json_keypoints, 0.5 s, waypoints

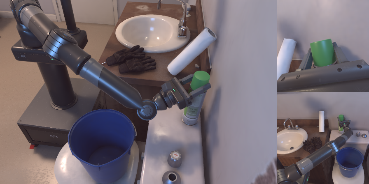R 383 836 517, -43 83 36, 88 47 0, 56. Camera 992 699 1023, -71 -11 -70, -15 99 0
{"arm": {"points": [435.6, 737.1, 474.2, 349.6, 818.6, 517.0, 417.2, 854.3, 516.7]}}

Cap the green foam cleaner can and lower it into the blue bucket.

{"arm": {"points": [435.3, 736.9, 487.2, 350.9, 819.5, 529.7, 415.9, 853.8, 528.5]}}
